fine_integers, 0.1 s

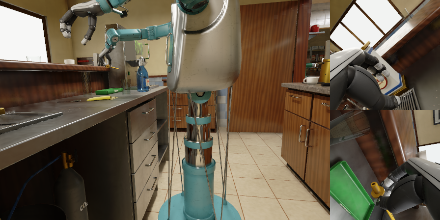R 569 -432 1101, -12 -48 -87, 97 -24 -1, 4, tips 15 36 124, 21 54 125, 4 55 125. L 453 255 1163, 41 0 -91, -91 0 -41, 44, tips 15 -17 124, 21 -76 125, 4 -77 125. Base. Camera 129 944 1026, 4 -98 -18, -100 -3 -4
56891,-43180,110119,21713,17111,-5886,386,1526,3591,12430,2131,5413,12507,419,5542,12514,45309,25516,116291,-19878,19832,-4270,4402,1479,-1734,12435,2083,-7620,12536,413,-7653,12536,0,0,0

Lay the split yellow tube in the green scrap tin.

58919,-45185,105971,21758,17128,-6359,0,1591,4010,12278,2089,5121,12432,430,5472,12465,45294,25503,116296,-19875,19837,-4276,4418,1490,-1709,12436,2080,-7625,12534,417,-7660,12532,1,-3,0
